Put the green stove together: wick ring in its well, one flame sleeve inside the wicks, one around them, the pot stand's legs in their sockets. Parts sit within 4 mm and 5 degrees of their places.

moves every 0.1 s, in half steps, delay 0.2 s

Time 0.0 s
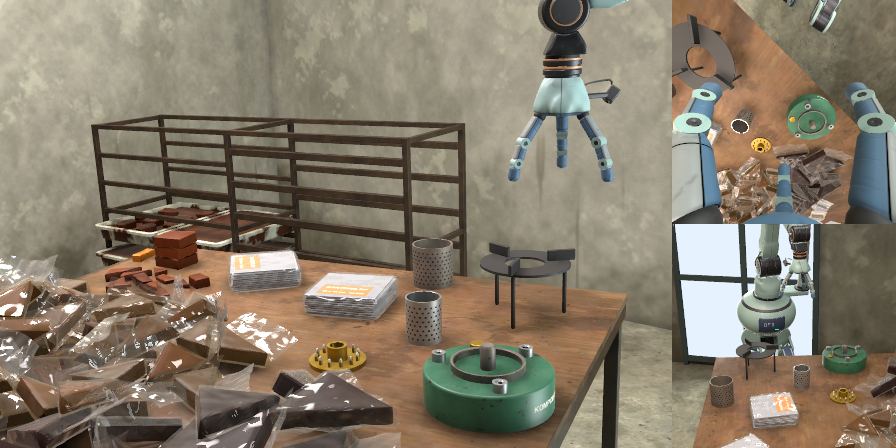C514 R588560570499600500471500404142t500418647i571541647m429541647e669467557

hold
B504502501
B513506505
B525513509
B537519513
B546524516
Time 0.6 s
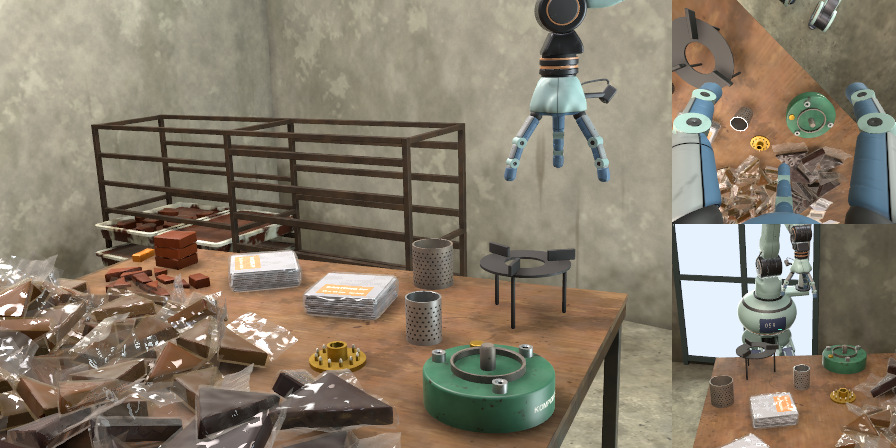C514 R586560570499600500472500404142t500418647i571541647m429541647e667467557

B552526518
B553527518
B551527518
B547525517
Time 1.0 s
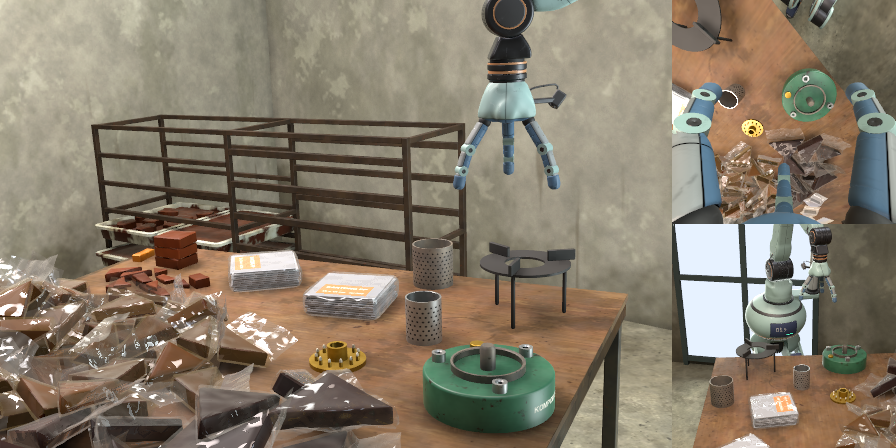C514 R560560559499600500477500403142t500418647i571541647m429541647e646467552

B540520514
B530515510
B518509506
hold
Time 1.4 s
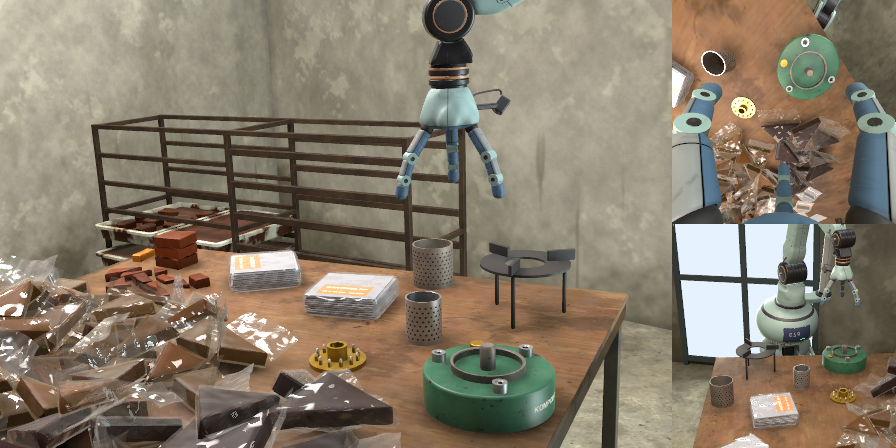C514 R538561549500600500482500402142t500418647i571541647m429541647e623467545

hold
hold
hold
hold
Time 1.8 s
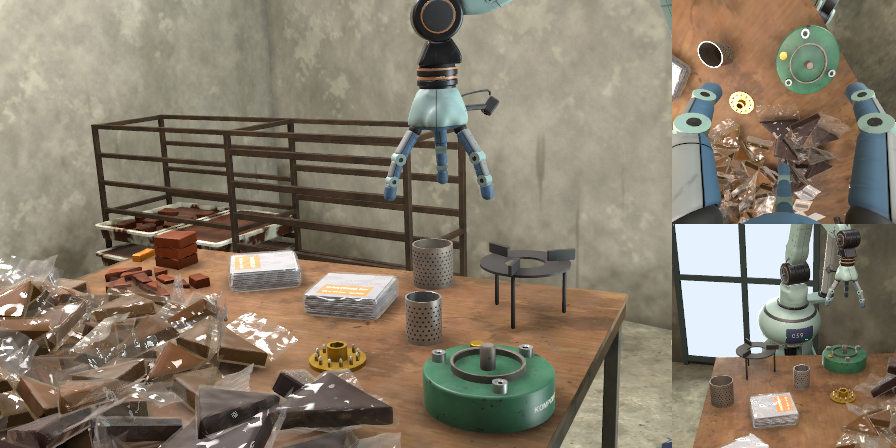C514 R536560547499600500482500402142t500418647i571541647m429541647e617467543

hold
hold
R492514507t500508500i493496500m507496500
R477530514t500512500i490494500m510494500
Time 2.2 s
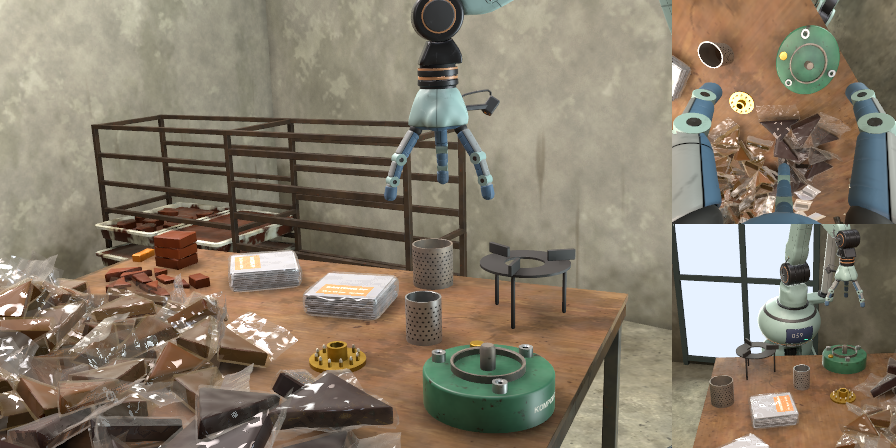C514 R536560547499600500482500402142t500418647i571541647m429541647e618467543

R464550525t500511500i490495500m510495500
R452566533500498500500t500508499i491495499m509495499
R445576538500496500500t500506500i491495500m509495500
R442580541t500505500i491494500m509494500
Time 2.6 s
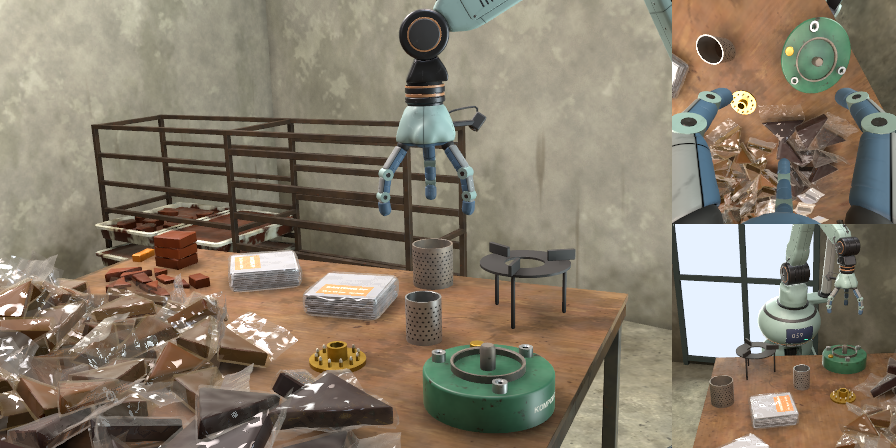C514 R530569551500600500483500402123t500431647i560535647m440535647e611470544

R440582542501496502500t500506500i490494500m510494500
R440582542501496502500t500507500i490494500m510494500
R442584541501496502500t500508500i490494500m510494500
R442584541t500508500i490494500m510494500
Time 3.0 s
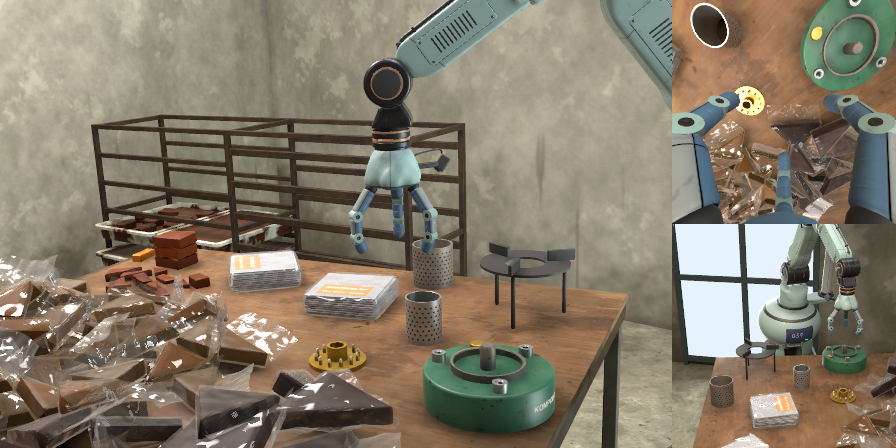C514 R517586561500600500486500401099t500438647i548528647m452528647e594479548

R440582542501498502500t500508500i490494500m510494500
R440582540501496502500t500508500i489494500m511494500
R440582542501496502500t500508500i489494500m511494500
R444580539t500512500i495497500m505497500
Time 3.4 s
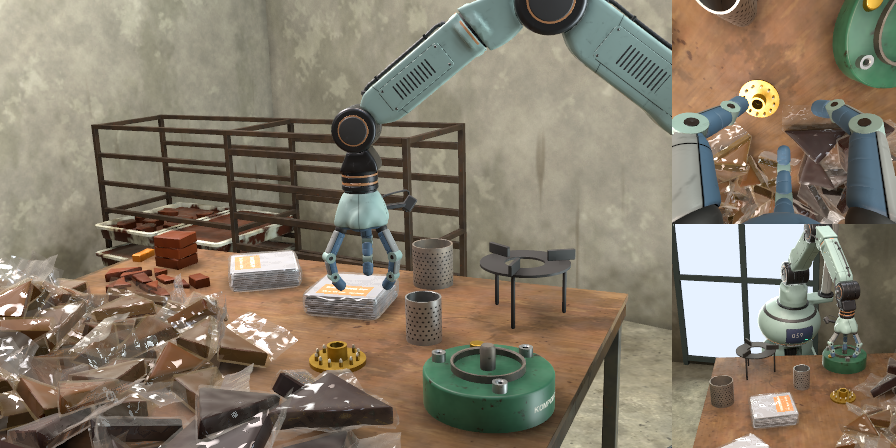C514 R506602569500600500488500401077t500447647i538522647m462522647e579494553

R452574533501498502500t500512500i496498500m504498500
R464564525t500512500
R479548514t500502499i494497498m506497498
R493530505t500508497i487492495m513492495
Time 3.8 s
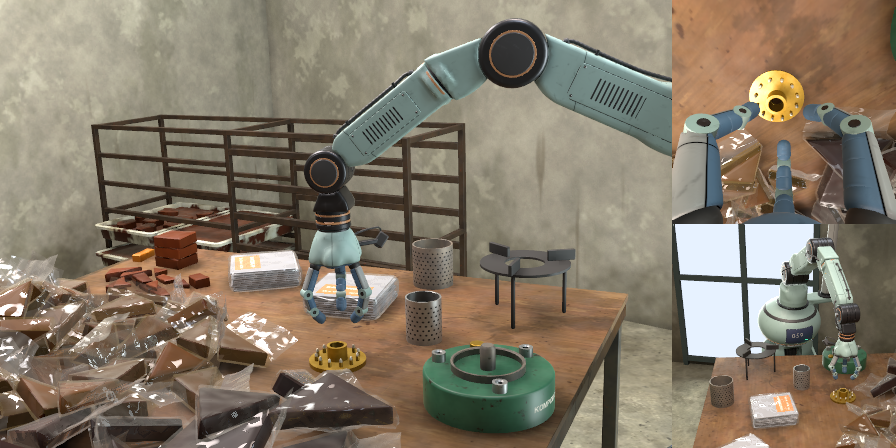C514 R494620577500600499490499401055t500460647i529517647m471517647e567512559

R498516501t500504499i496498499m504498499
Rt500510498i493496497m507496497
Rt500499502i508504503m492504503
R500500500
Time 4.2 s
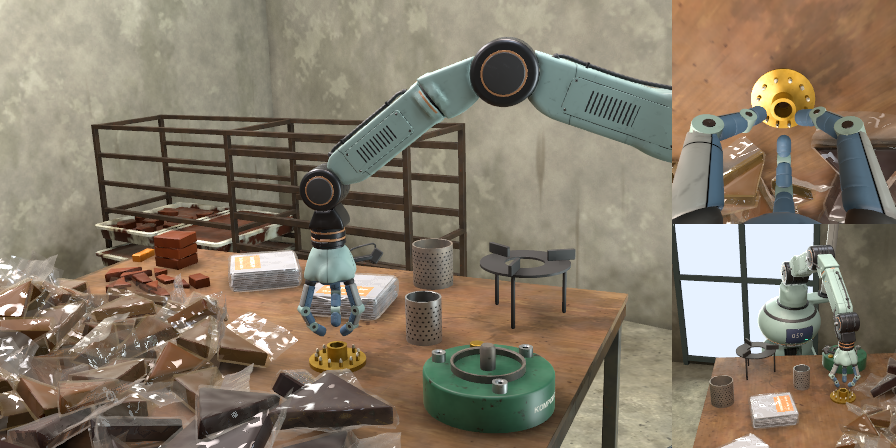C514 R492628579500600500490500401035t500469645i520511644m480511644e564519560

hold
hold
R503510503i501501500m499501500
R506522504502500499500
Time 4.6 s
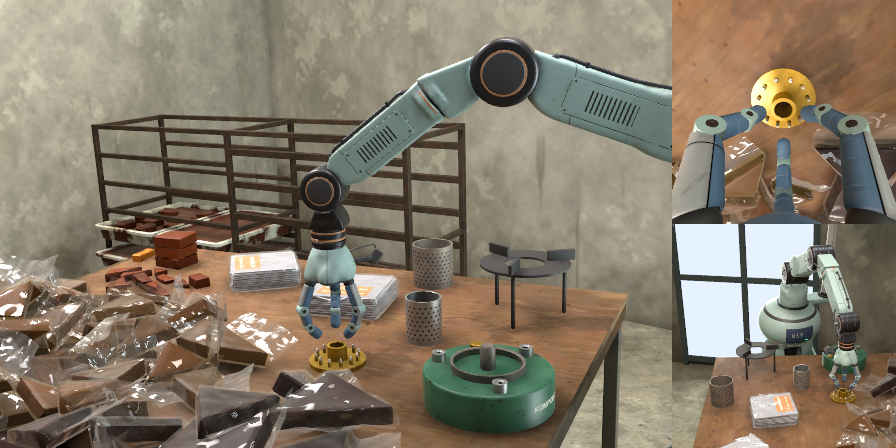C514 R492628579500600500490500401046t500468647i527515647m473515647e564519560

R506532504
R503536501
R500532500
R500520500
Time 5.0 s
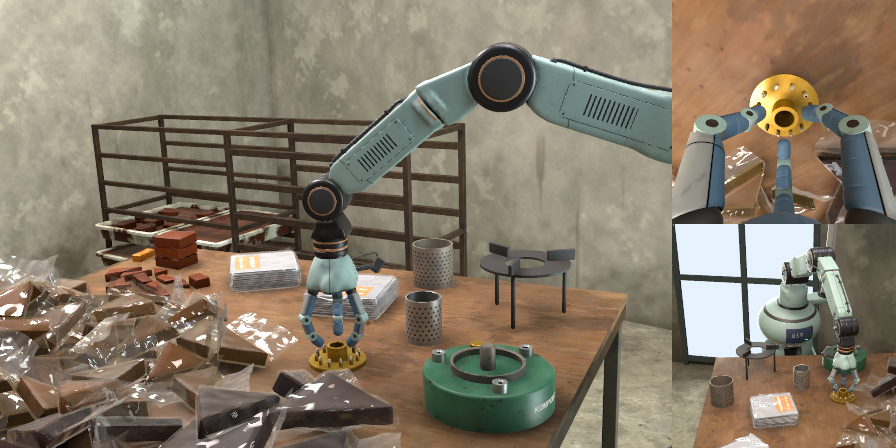C514 R493632580500600501490501401047t500468647i527516647m473516647e563521560

R500510500
hold
hold
hold
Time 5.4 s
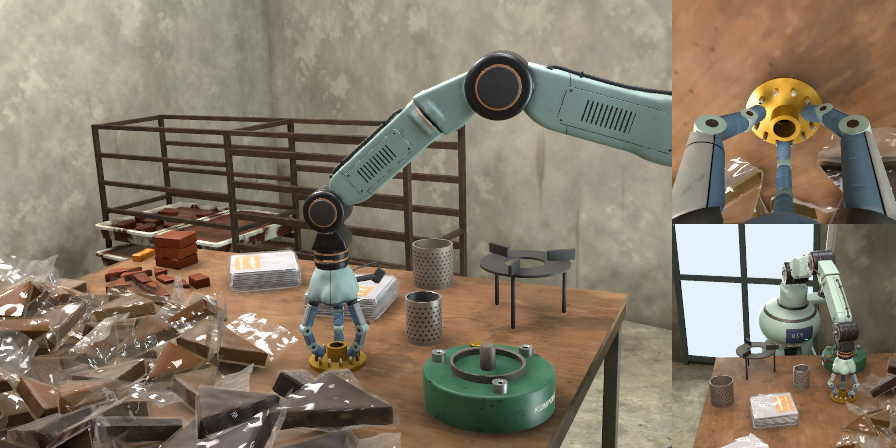C514 R493637580500600501490501401047t500468647i527516647m473516647e562524561

Rt500506500i495497500m505497500
hold
Rt500506500
Rt500506500i495497500m505497500
Rt500506500i495498500m505498500
Rt500506500i495497500m505497500
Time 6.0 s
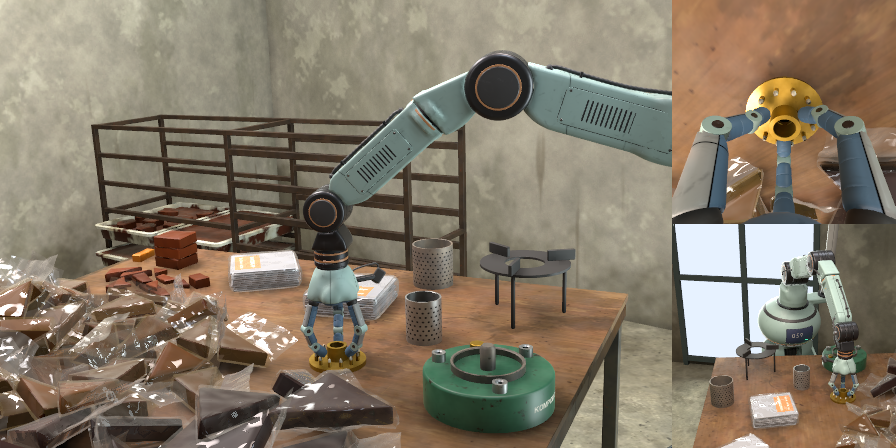C514 R493637580500600501490501401037t500474647i523513647m477513647e562524561

Rt500505498i495497498m505497498
R500500500t500512494i485491492m515491492
Rt500519490i476486486m523486486
hold
R500488500t500514493i482489490m518490490
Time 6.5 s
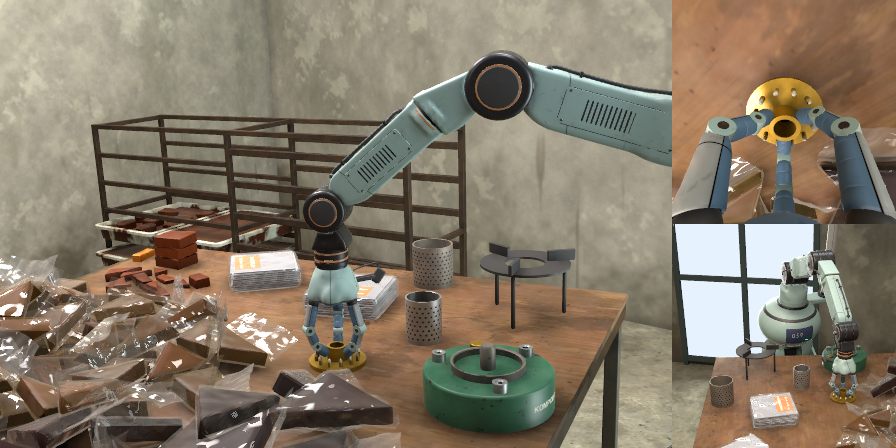C514 R493637580500600501490501401029t500478647i520512647m480511647e562524561

R500472500
R500446500499502498500
R502418499
R512404492500504500500t500516493i479488489m520488489
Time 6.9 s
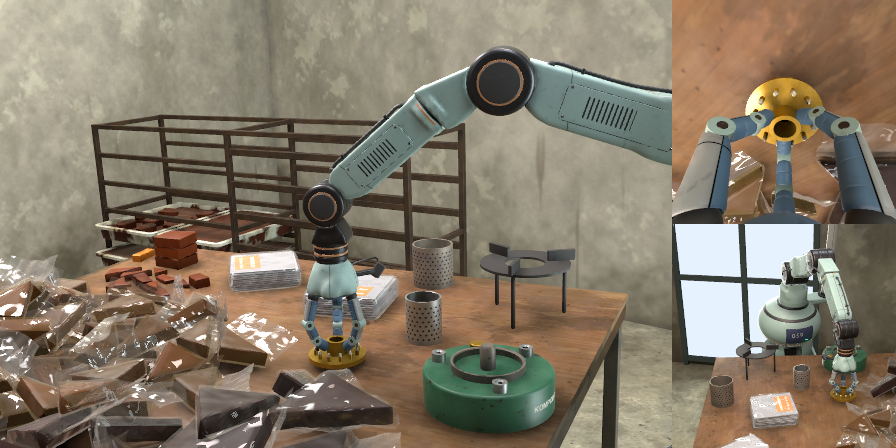C514 R493633580500600501490501401029t500478646i520512647m481511646e563523561

R528402478500506500500t500518491i477487486m522487487
R548416462t500520490i474485484m524486485
R567440449500504500500
R580464438499506498500i475485485
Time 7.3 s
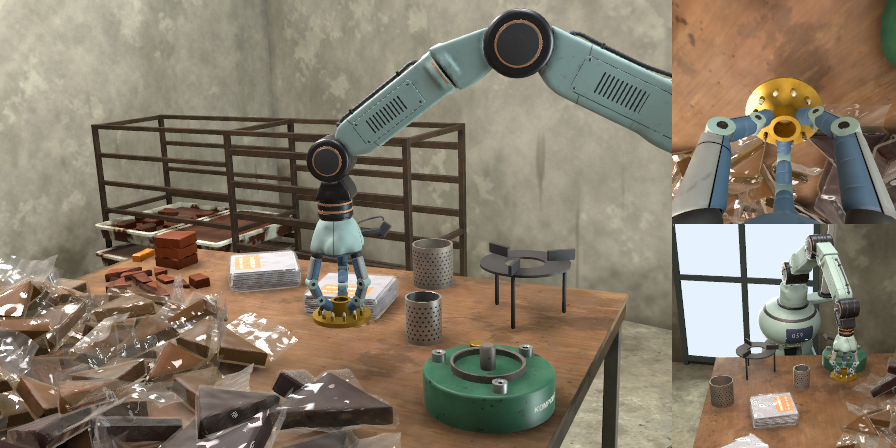C514 R497613576500600500487500401029t500478646i520511646m481511646e569509558

R587482432499506498500
R588492431499506498500
R587496434499506498500
R587496434499504498500
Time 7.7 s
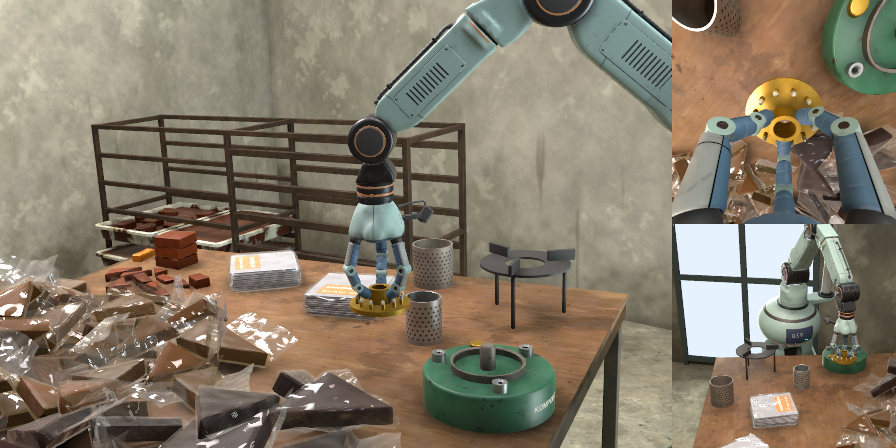C514 R514606563500600501483501402028t500479646i520511646m481511646e581491552

R588496431499504498500
R588496431499506498500
R585496435
R579500441499502498500
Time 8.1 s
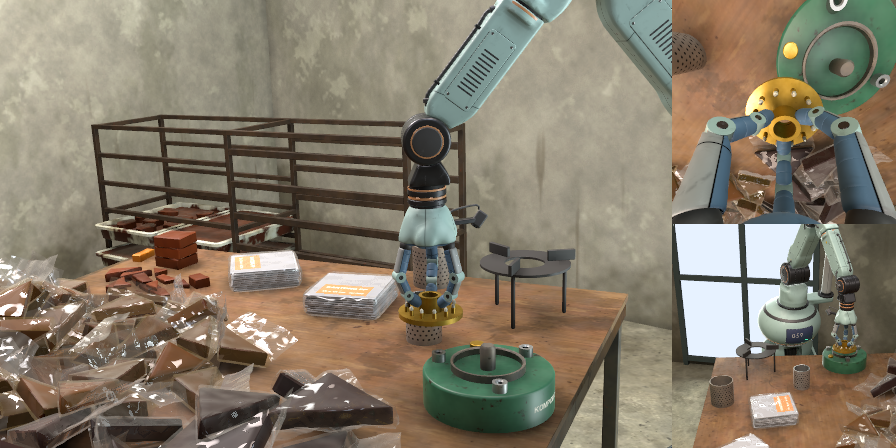C514 R531605549500600501479501402028t500479646i520511646m481511646e592480545

R570504446
R548512462
R522520484
R505520496
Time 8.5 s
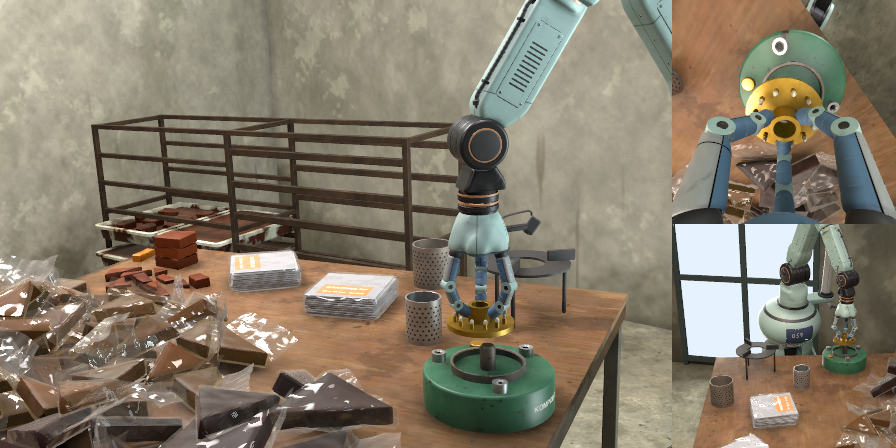C514 R550606535500600501477501403028t500479646i520511646m481511646e602474541

R500512500
hold
hold
hold
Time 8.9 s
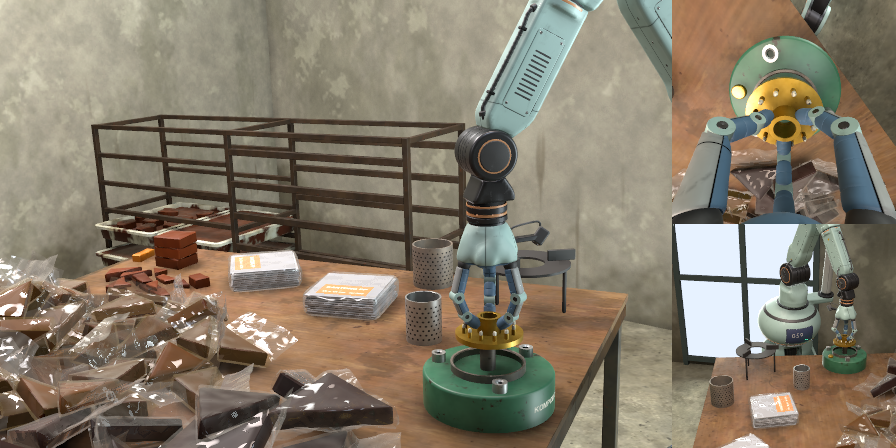C514 R551609534501600500477501403028t500479646i520511646m481511646e600475540

R496508499498500501500
R495516498
R497516497
R499516498
R500518500
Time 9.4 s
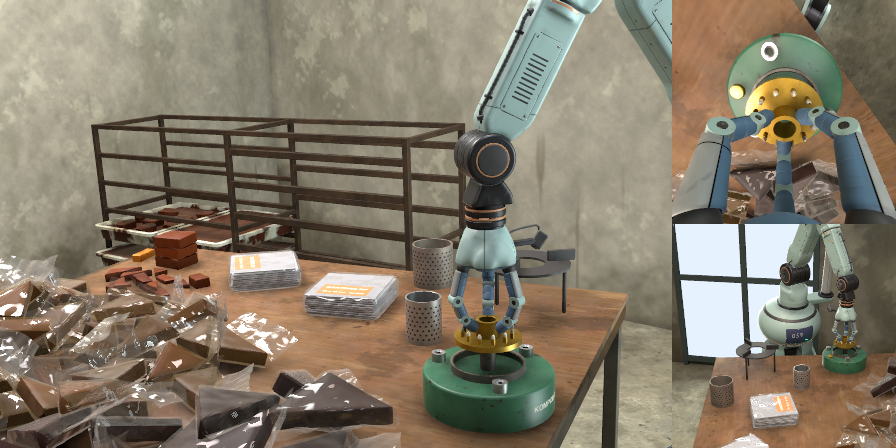C514 R551611533501600500477500403028t500479646i520511646m481511646e599476540

R500520500
R500520500
R500522500
R500522500
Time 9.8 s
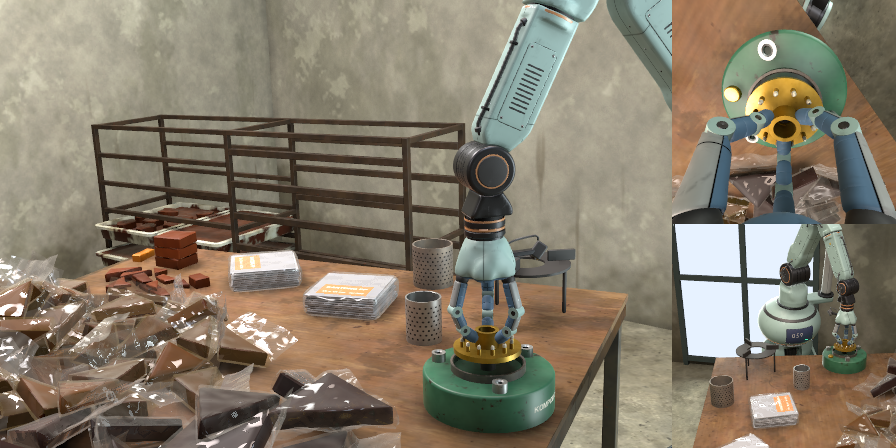C514 R550615533501600500477500403028t500479646i520511646m481511646e595478540

R500520500
R500516500
R500512500
R500508500
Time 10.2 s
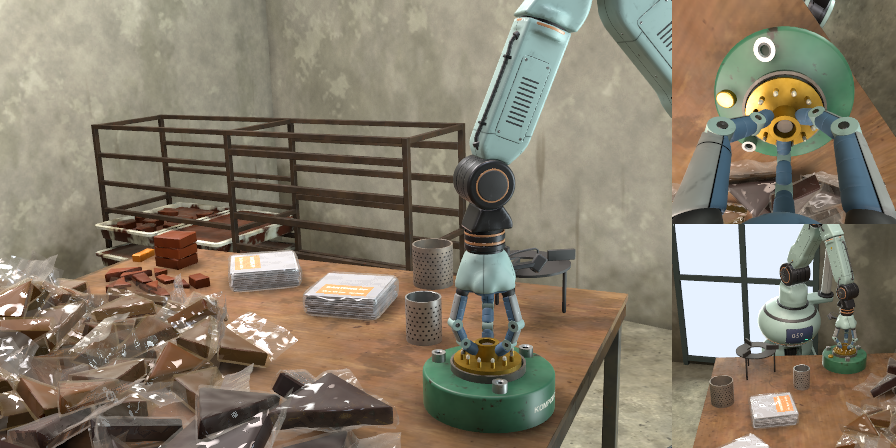C514 R550620533501600500477500403028t500479646i520511646m481511646e592481540

hold
hold
Rt500515493i480488489m519489490
R500498500t500505498i493496497m507496497
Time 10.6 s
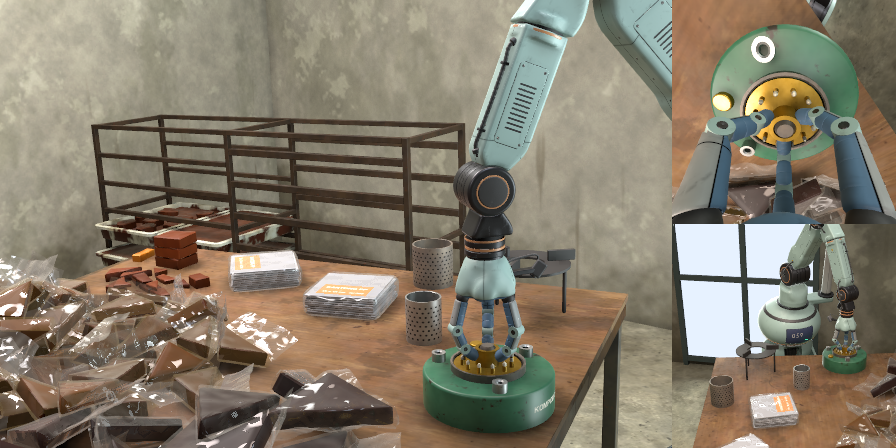C514 R550622533500600500477500403029t500478646i520511646m481511646e590482539

Rt500499500i501500500m499500500
R500494500t500497500i503502500m498502500
R500482500t500495500i504502500m496502500
R499468504t500483500i514508500m486508500
R495460527t500477500i519511500m480511500
R487460553t500483500i515509500m484509500
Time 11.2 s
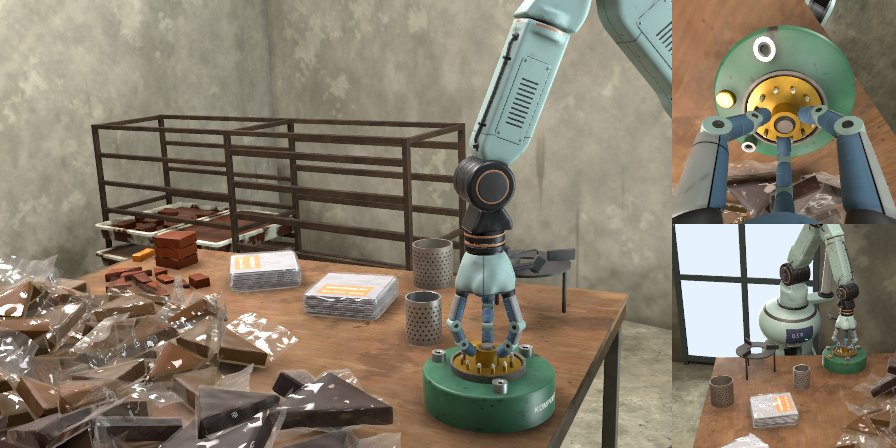C514 R550620533500600500477500403035t500475646i523513647m478513646e592481540

R480472577
R475486593m497502500
R473496598501500502500
R473498600
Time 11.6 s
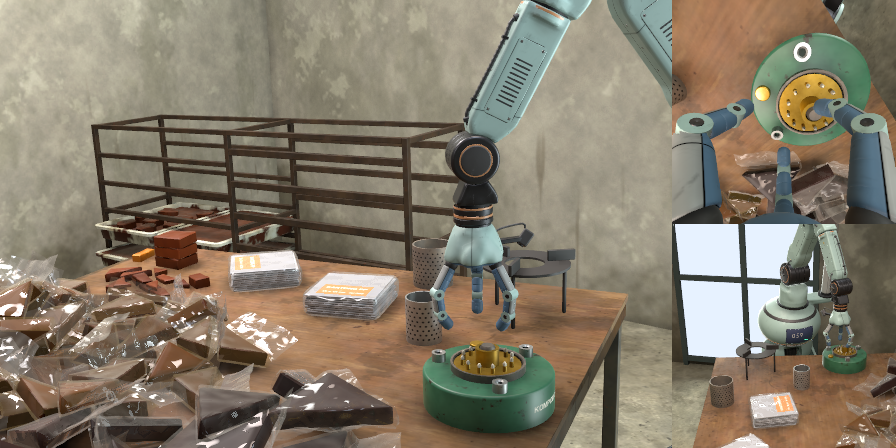C514 R547612546500600499477499403077t500453647i541523647m460523647e597477544

R475498600
R475498598
R475500598
R473500600
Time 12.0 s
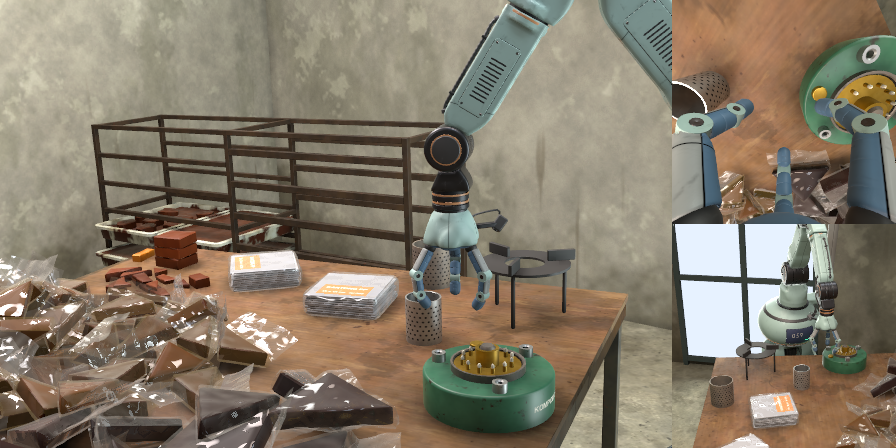C514 R542611566500600499477499403078t500453647i541524647m459523647e594480552

R475500600
R475502593
R479506579
R484512563
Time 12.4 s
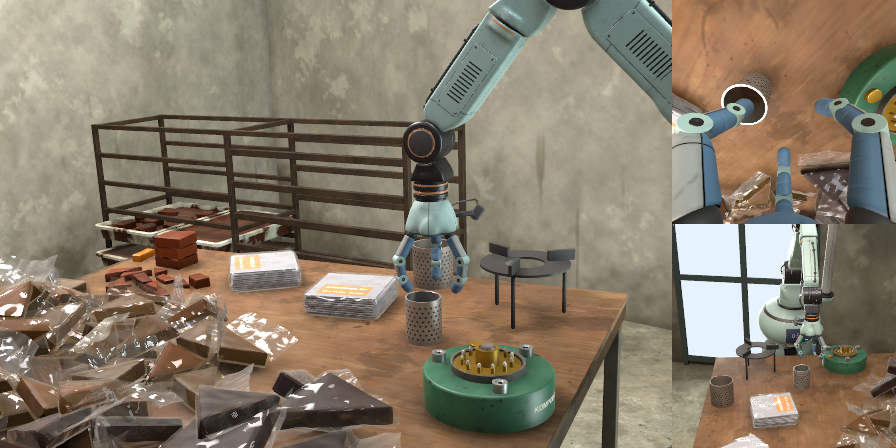C514 R536611591500600499477499403078t500453647i541524647m459523647e590485561

R489518536
R496522512
R498514501
R500506500
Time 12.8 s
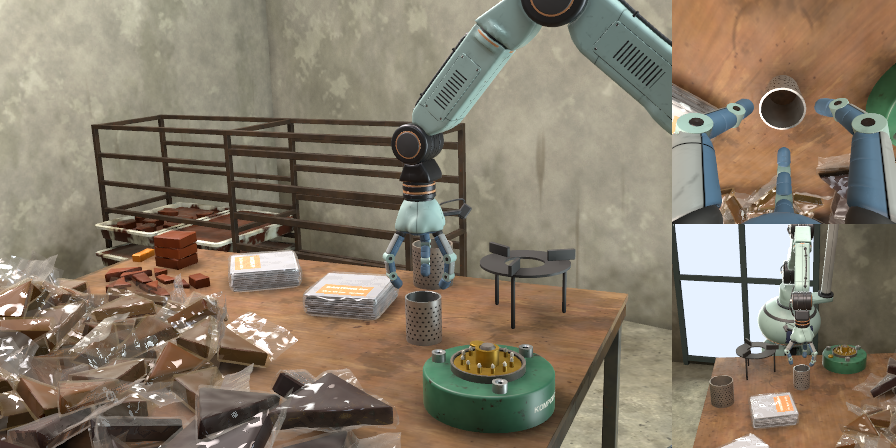C514 R533614602500600499477499403078t500453647i541524647m459523647e587491568

hold
hold
hold
R501514502
R503530503
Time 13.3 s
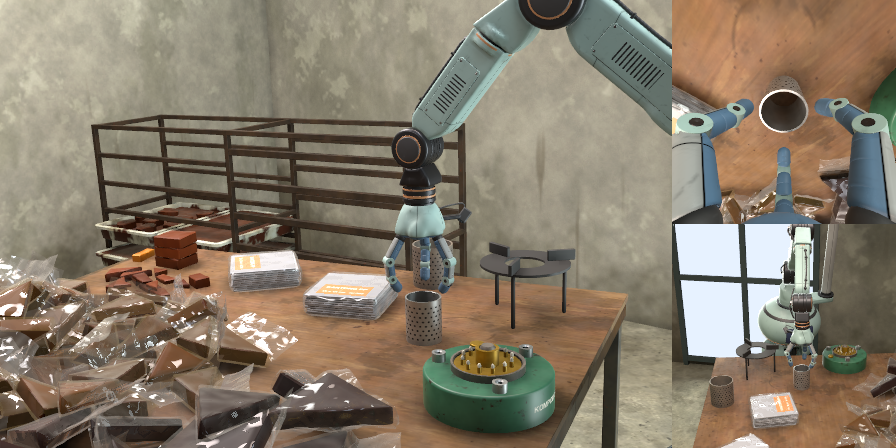C514 R533616602500600500477500403078t500453647i541524647m459523647e586492569

R501542502
R500546500
R500538500
R500524500
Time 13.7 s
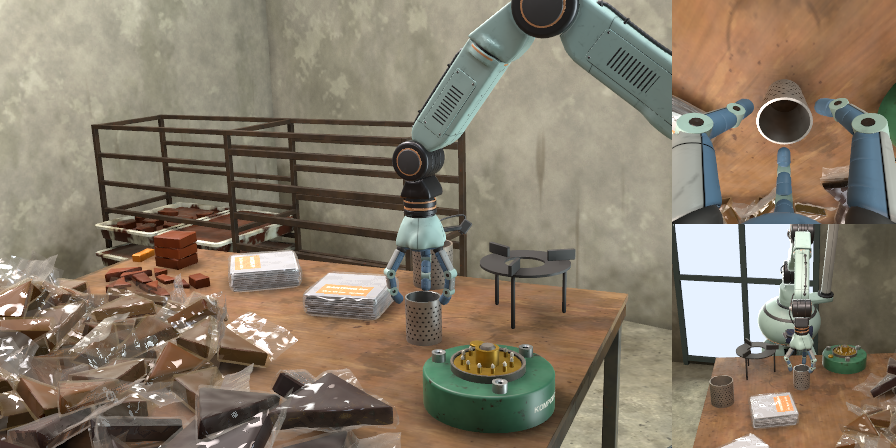C514 R534623602500600500477500403078t500453647i541524647m459523647e584495570

R500512500
hold
hold
hold
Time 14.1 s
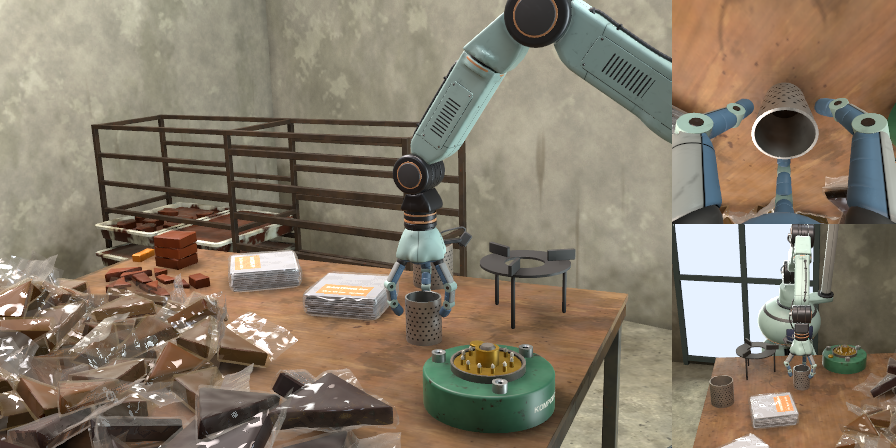C514 R534628602500600500477500403078t500453647i541524647m459523647e581498572

Rt500505500i496498500m504498500
hold
Rt500505500i496498500m504498500
Rt500505500i496497500m504497500
Rt500505500i495497500m504497500
Rt500505500m505497500
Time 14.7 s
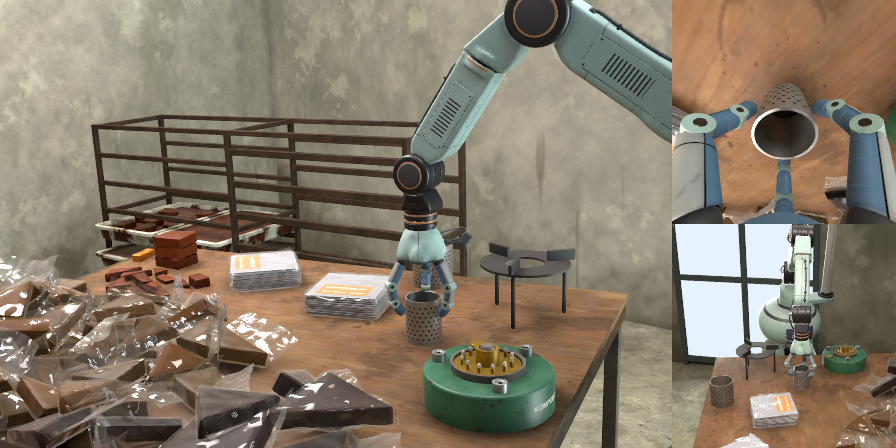C514 R534627602500600500477500403071t500457647i538522647m462522647e581498572

Rt500501500i499500500m501500500
Rt500508498i489494497m511494497
Rt500517495i479488493m521488493
Rt500522493i472483489m527484489
R500490500t500522493
R500474500
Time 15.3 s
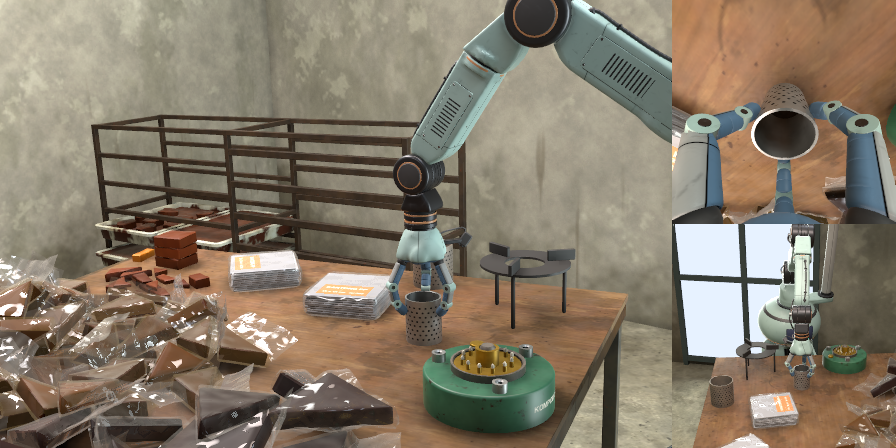C514 R534628602500600500477500403061t500462646i534520646m466519646e581498572

R500448500i474484490
R501422497
R504408486
R509404470
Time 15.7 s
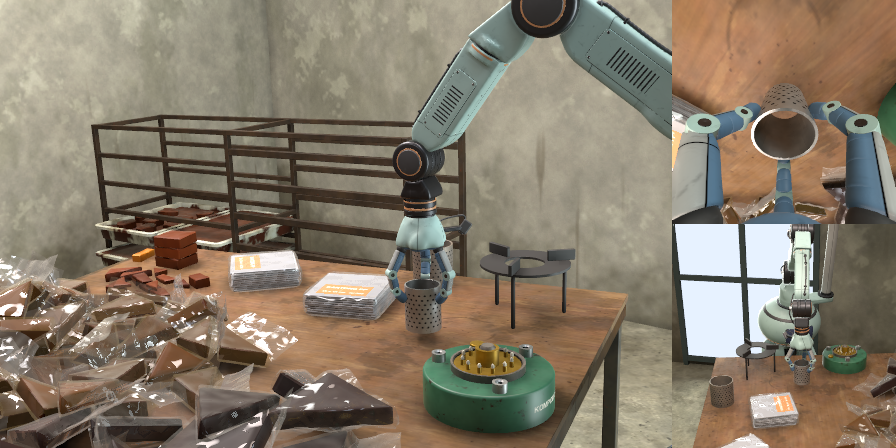C514 R533622602499600500477500403061t500462646i534520646m467519646e584495570

R515418446
R519440421
R522464406
R525486400
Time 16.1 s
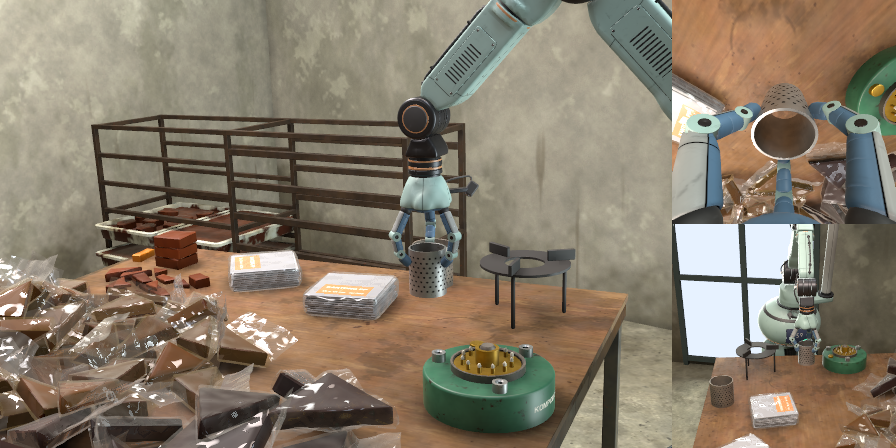C514 R536600593499600500477500403061t500462646i534520646m467519646e594483562

R528496397
R527498395
R527498395499502498500
R525498394
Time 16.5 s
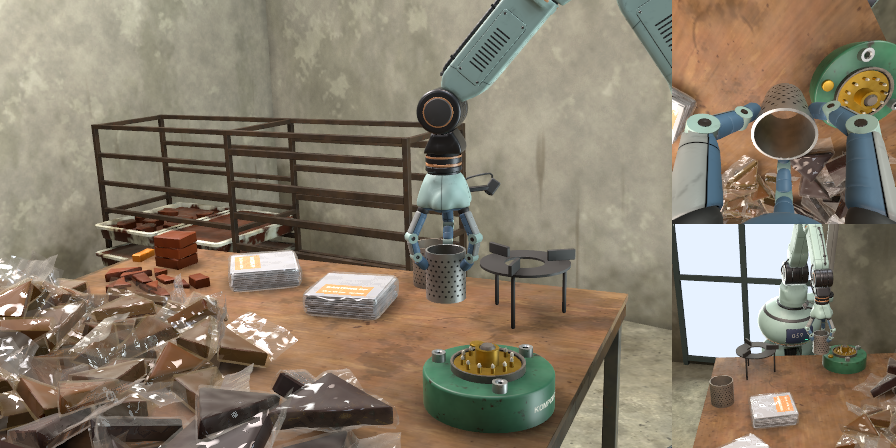C514 R541597571499600500477500403061t500462646i534520646m467519646e602475552

R525500396
R526504398
R523510407
R518520424
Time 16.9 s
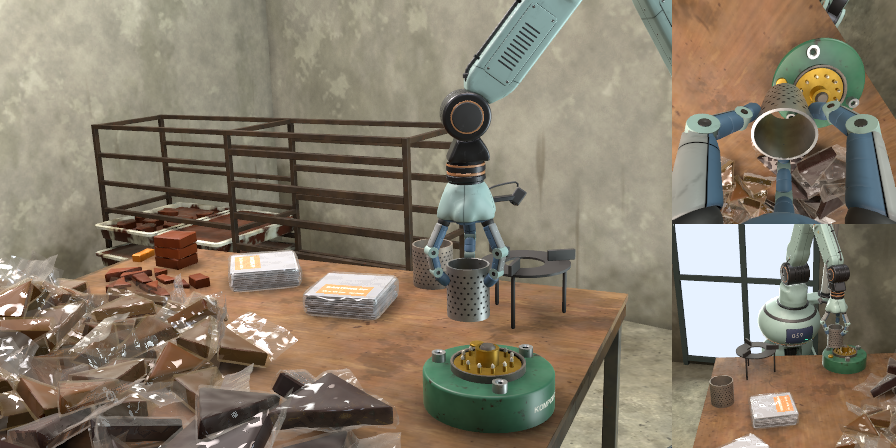C514 R547597548500600501476501403061t500462646i534520646m467519646e607472545

R512528449
R505530477
R501522496
R501512502
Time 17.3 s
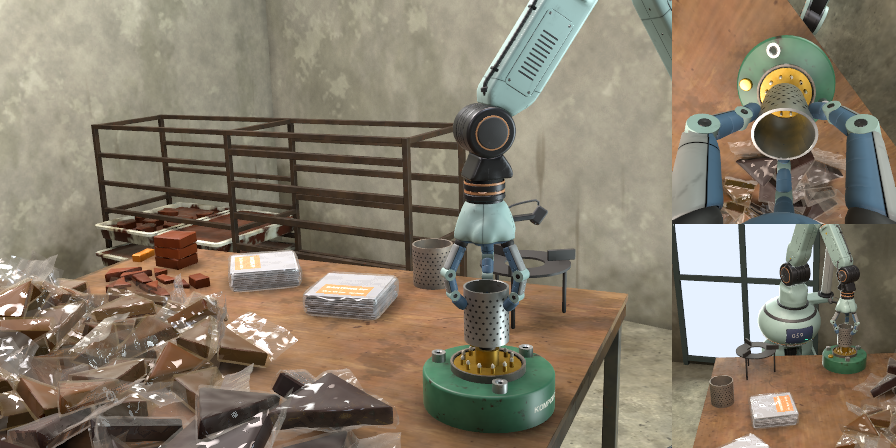C514 R550602533500600500476500403061t500462646i534520646m467519646e606472541

hold
R500500500i475483490
hold
hold
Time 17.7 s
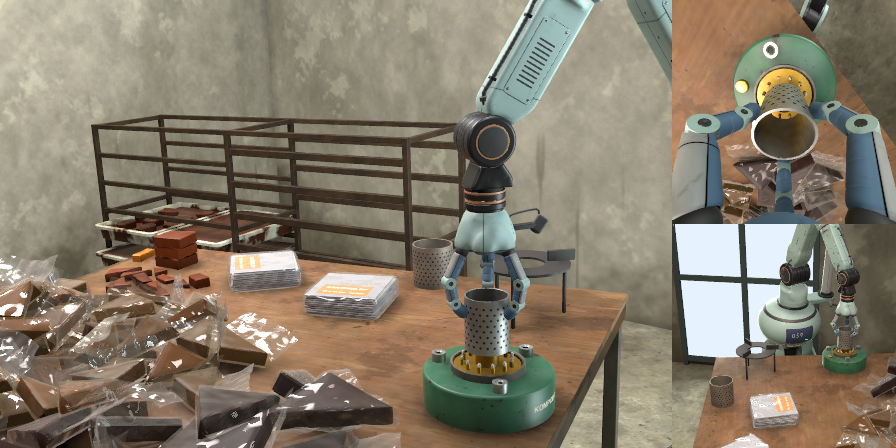C514 R550604533500600500476500403061t500462646i534520646m467519646e604473540

R500504500
R502510499
R502514499
R500516500
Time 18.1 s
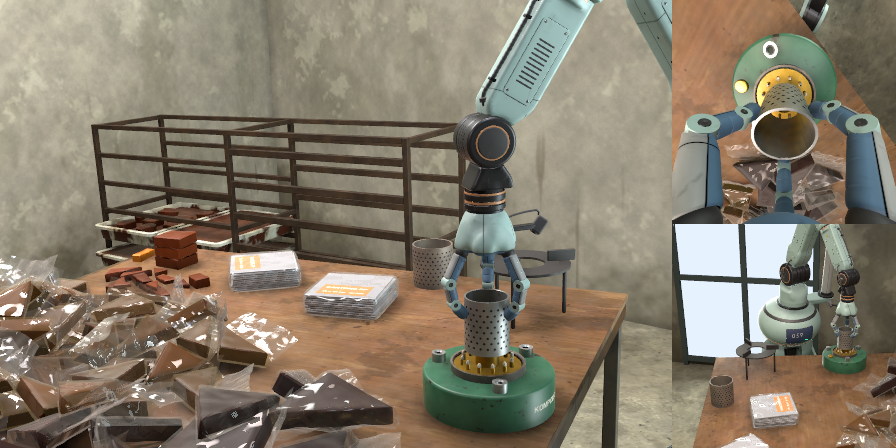C514 R550605533500600500476500403061t500462646i534519646m467519646e604473540

R498516501
R500514500
R500514500
R500512500501498502500
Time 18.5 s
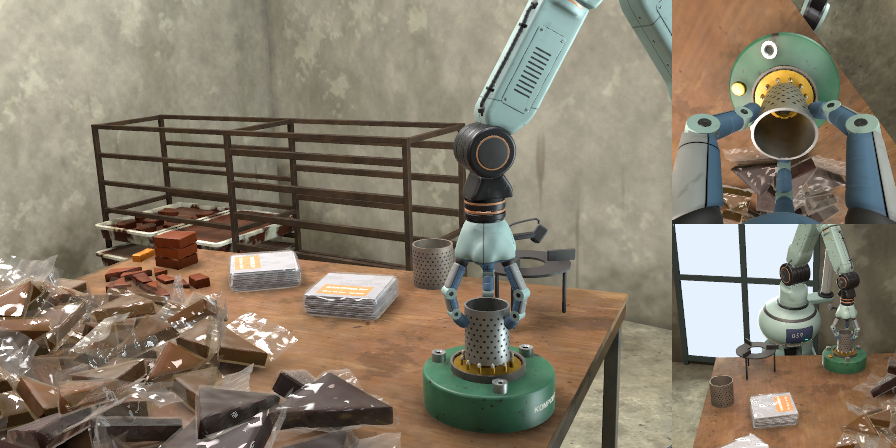C514 R550608533500600500476500403061t500462646i534519646m467519646e601475540

R500508500
Rm525484490
hold
hold
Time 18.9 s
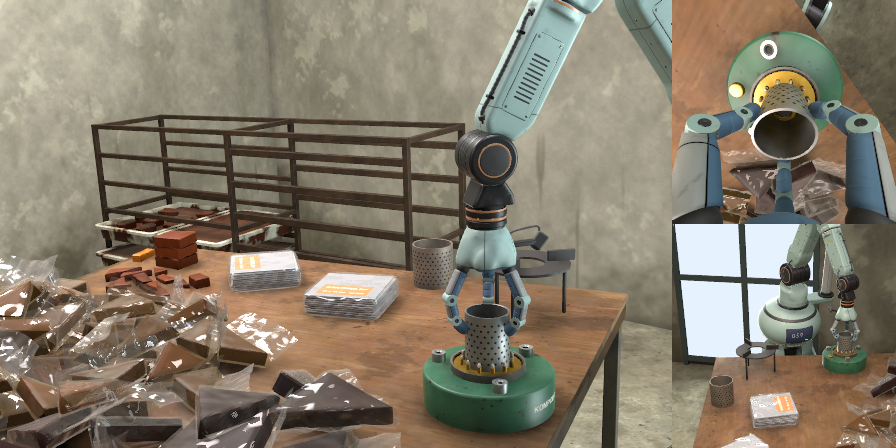C514 R550611533500600500477500403061t500462646i534519646m467519646e599476540

Rt500511497i487491496m513492496
R500498500t500501500i500500501m501500500
Rt500498500i502501500m498501500
R500494500t500496500i503502500m497502500
R500478500t500490500i508505500m491505500
R499460503t500479500i517510500m482510500
R499440522502500499500t500483500i514508500m485509500
